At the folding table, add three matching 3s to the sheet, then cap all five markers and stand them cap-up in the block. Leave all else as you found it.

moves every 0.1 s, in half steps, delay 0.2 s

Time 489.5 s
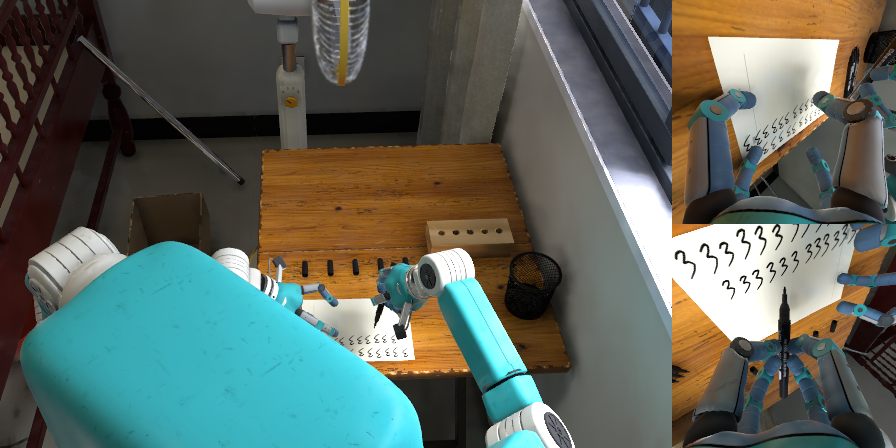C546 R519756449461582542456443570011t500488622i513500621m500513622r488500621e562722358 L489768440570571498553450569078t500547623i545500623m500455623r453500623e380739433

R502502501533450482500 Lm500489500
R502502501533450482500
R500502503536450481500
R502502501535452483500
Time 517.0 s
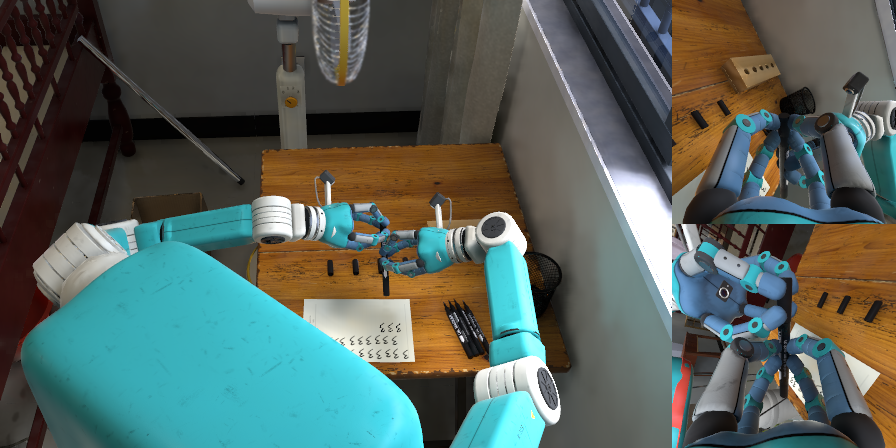C546 R519737456416549524541586468011t500488622i512500621m500512622r488500621e557711371 L518733468589539523531410530012t500513622i513500622m500487621r487500621e400728457

Rt501522485i470496477m502471478r528496478 Li469501477r529501478
Ri470496477m502471478r528496478 Li470501477m501529478r530501477
Ri470496477m502471478r528496478 Li470501477m501529478r530501477
Rt500517489i476498484m502477485r522498485 Li470502477m501529478r530502477
R500498497t500506497i491499496m501492496r508499496 Li470502477m501529478r529502477
R500498500t500499500i501500500m500501500r499500500 Li470502477m501529478r529502477
R499498502t500498500i502500500m500502500r498500500 Li470502477m501529478r529502477
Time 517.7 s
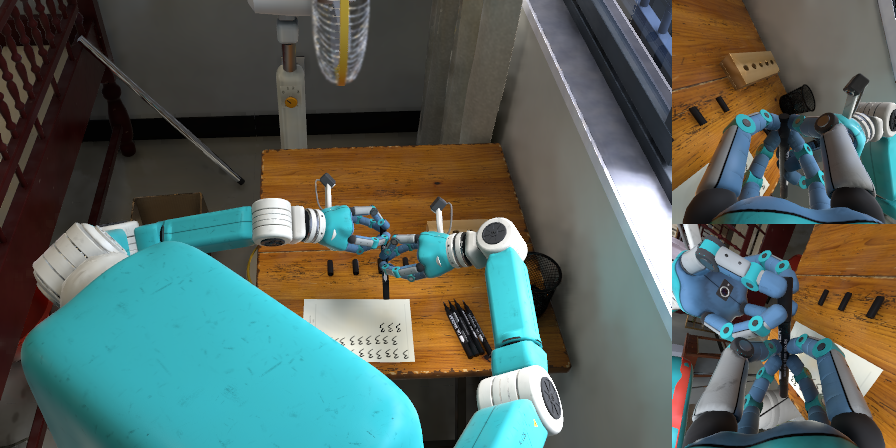C546 R519738454416549525540586468011t500488622i513500622m500513622r488500621e558713369 L518734467589539522532410531012t500513622i513500622m500487621r487500621e400729457

Rt500498499i502500499m500502499r497500499 Li470502477m501529478r529502477
Rt500497499i503500499m500503499r497500499 Li470502477m501529478r529502478
R502496497t500492500i508500500m500508501r492500501 Li470502477m501529478r529502478
R518490486t500491501i509500501m500510501r490500502 Li469502477m501529478r529502478
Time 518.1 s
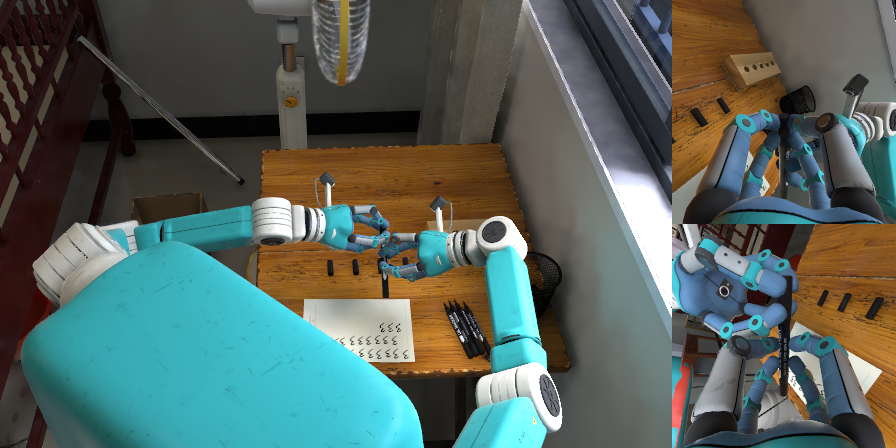C546 R519738455416549524540586468018t500484622i516500622m500515622r485500621e558713370 L518733467589539522532410530012t500513622i513500622m500487621r487500621e400728457

R535484476501500498500t500497501i504500501m500504501r496500501 L504496501503500500500i469502477r529502478
R543484472508504496500i500500501r499500501 L538488513519498501500i469502477r529502478e542508501
R540490472514508491500 L576482528538498503500i469502477r529502478e581506504
R533502475526514482500 L601476538549498501500i469502477m501529479r529502478e600498508
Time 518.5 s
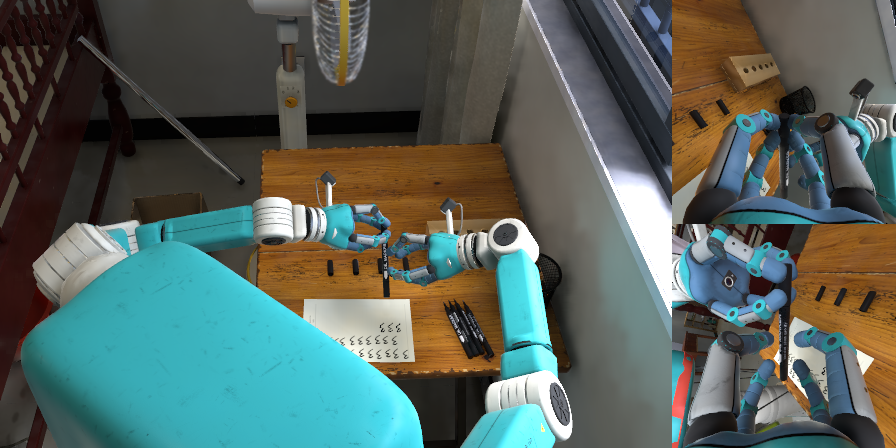C546 R525736452417549525541586469032t500477623i523500623m500523623r477500623e561713367 L519733468589538524531409528012t500513622i513500622m500487621r487500621e400728457

R525510479534518473500 L607472543553498502500i469502477m501529479r529502478e607488506
R522514479540522469500 L610472543556498504500i469502476m501529478r529502477
R524514478543522467500 L613472542558498502500i469502476m501529478r529502477e608466504
R525518476540522465500 L613474542558496502500i469502477m501529479r529502478e607460499
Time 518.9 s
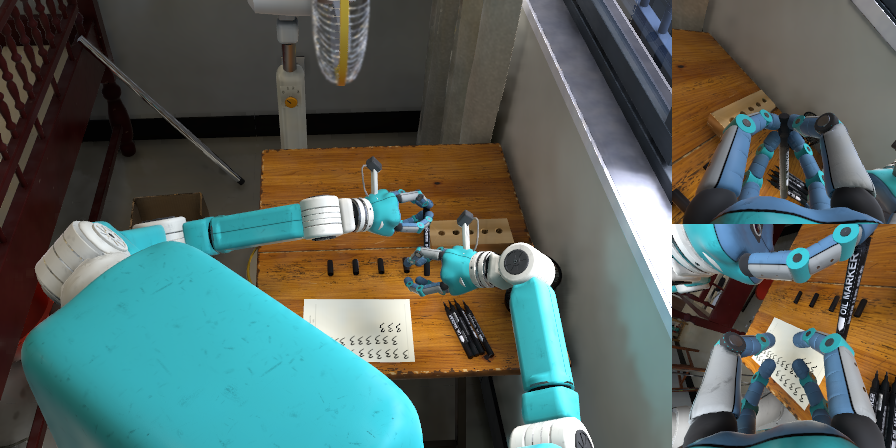C546 R532737447429554545552584482030t500479623i522500623m500522623r478500623e568721354 L541728477589528537533406493012t500513622i513500622m500487621r487500621e421728459

R524518478536524464500 L609472544556496501500i469502477m501529479r529502478e609462483
R524518478527524463500 L599474540550498502500i469502477m501529479r529502478e603468466
R524518478520524462500 L590478536546498501500i469502476m501529478r529502477e600470454
R524516480511522464500 L570492529534498500500i469502476m501529478r529502477e586476449
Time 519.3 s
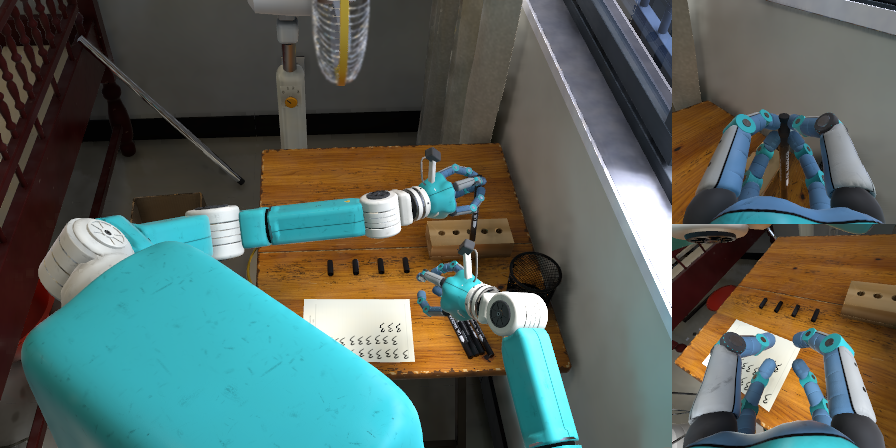C546 R538742443454552572570571493030t500479623i522500623m500522623r478500623e570730336 L566722487587511547535418455012t500513622i513500622m500487621r487500621e444720458

R520514482501520468500 L543510519519498501500i469502477m501529479r529502478e561486453
R519514484495518469500 L525520513i469502477m501529479r529502478e544492460
R519514484492520470500 L519522509504500501500i469502477m501529479r529502478e538488468
R523516482487524466500 L512514504i469502476m501529478r529502477e523490482
